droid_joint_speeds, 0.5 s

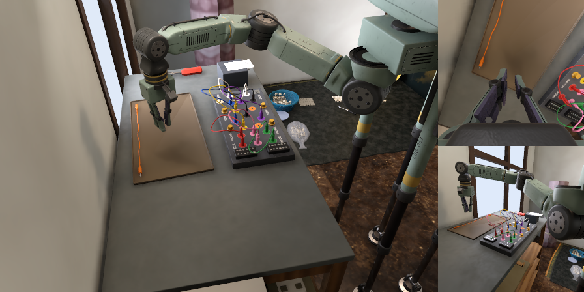R joints 46 110 -88 75 106 -97 92, 815 -77 151, 2 -5 -100, -88 -48 1, 15. Torso joints 579. Base. Camera 761 781 728, -10 -77 -63, -98 17 -5

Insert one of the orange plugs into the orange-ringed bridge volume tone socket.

[-0.59, -0.29, -0.24, -1.00, -0.11, 0.09, 0.32, 0.87, 0.001, 0.000, 0.000, 0.000]
